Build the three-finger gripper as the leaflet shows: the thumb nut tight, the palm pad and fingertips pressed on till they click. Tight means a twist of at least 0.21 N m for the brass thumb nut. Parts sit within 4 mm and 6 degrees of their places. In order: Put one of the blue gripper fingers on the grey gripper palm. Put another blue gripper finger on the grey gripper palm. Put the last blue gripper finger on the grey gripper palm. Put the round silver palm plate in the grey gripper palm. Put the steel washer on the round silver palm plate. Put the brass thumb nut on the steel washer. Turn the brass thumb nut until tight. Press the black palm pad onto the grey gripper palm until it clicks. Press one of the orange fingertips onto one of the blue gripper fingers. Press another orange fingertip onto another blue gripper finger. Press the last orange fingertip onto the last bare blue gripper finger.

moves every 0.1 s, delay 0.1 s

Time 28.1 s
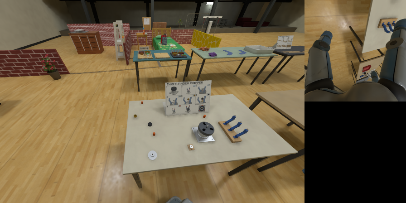C542 R655599255534587536557450566160t500407658i624500638m500593658r376500638e578546185 E558542

B523501570
R500500501 B524502573
B525502577
B526502578
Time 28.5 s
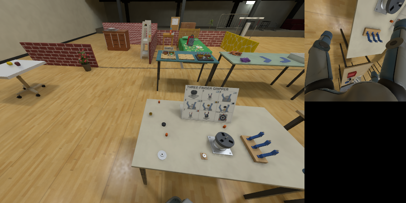C542 R655599255534587536557450566160t500407658i624500638m500593658r376500638e578546185 E558542

B526502578
B526502579
R499500500 B525502579
B525502578
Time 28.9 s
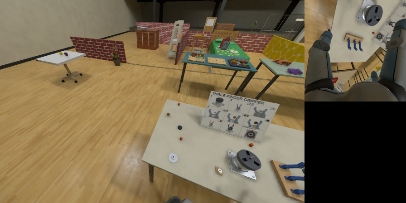C542 R655599255534587536557450566160t500407658i624500638m500593658r376500638e578546185 E558542

B524502576
B523502572
B522502568
B521502563
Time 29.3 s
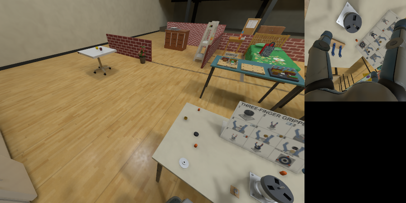C542 R655599255534587536557450566160t500407658i624500638m500593658r376500638e578546185 E558542

B519502558
B517501552
B515501546
B512501540
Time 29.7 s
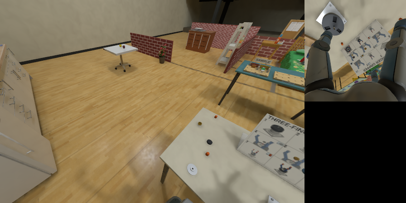C542 R655599255534587536557450566160t500407658i624500638m500593658r376500638e578546185 E558542

R500500499 B510501533
B508501525
B505501517
R501500499 B502501510
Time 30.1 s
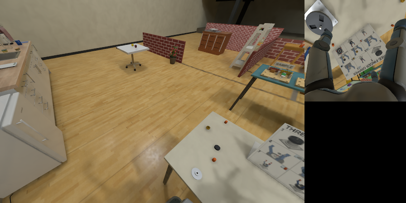C542 R655599254534587536557450566160t500407658i624500638m500593658r376500638e577546184 E558542

hold
hold
hold
B500500500 E497500
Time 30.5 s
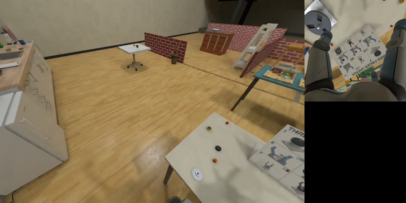C542 R655599254534587536557450566160t500407658i624500638m500593658r376500638e578546185 E558542

E483501
E458502
E427504
E397506
